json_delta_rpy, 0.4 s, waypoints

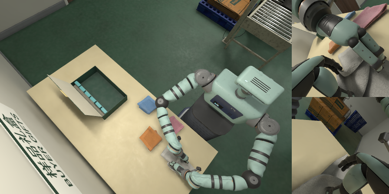R 469 21 47, -1 0 -100, -10 100 0, 55, tips 12 5 105, 18 73 106, 4 73 106. L 547 34 46, -1 0 -100, -10 99 0, 56, tips 13 -5 104, 18 -75 106, 3 -73 105. Base. Camera 766 -162 1257, -34 -23 -91, -69 72 7

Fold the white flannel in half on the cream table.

{"right": {"position": {"x": 0.2, "y": 2.1, "z": -3.6}, "rotation": {"roll": -0.3, "pitch": -0.3, "yaw": 0.5}, "thumb": {"thumb_x": 0.0, "thumb_y": -0.3, "thumb_z": 0.0}, "index": {"index_x": 0.0, "index_y": 0.2, "index_z": 0.0}, "middle": {"middle_x": 0.0, "middle_y": 0.2, "middle_z": 0.0}}, "left": {"position": {"x": 0.4, "y": -2.9, "z": -3.7}, "rotation": {"roll": 0.0, "pitch": -0.2, "yaw": -0.1}, "grip": 0.69, "thumb": {"thumb_x": 0.1, "thumb_y": -0.4, "thumb_z": 0.0}, "index": {"index_x": -2.0, "index_y": 9.2, "index_z": -1.1}, "middle": {"middle_x": 2.0, "middle_y": -8.1, "middle_z": -0.1}}}
